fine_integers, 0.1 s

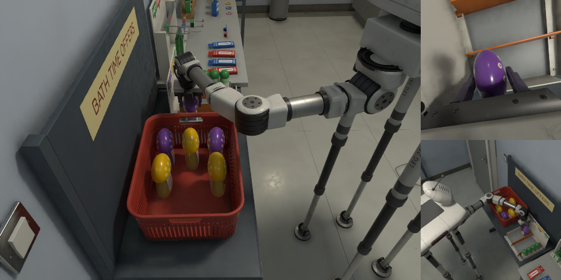R 670 -438 106, -8 -25 -97, -94 33 0, 65. Base. Camera 908 552 839, -22 -70 -68, -95 33 -2
66999,-43839,10561,16865,-23839,2256,6481,0,0,0

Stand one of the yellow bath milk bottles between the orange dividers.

67000,-43839,11762,16872,-23838,2238,7380,5,3,0
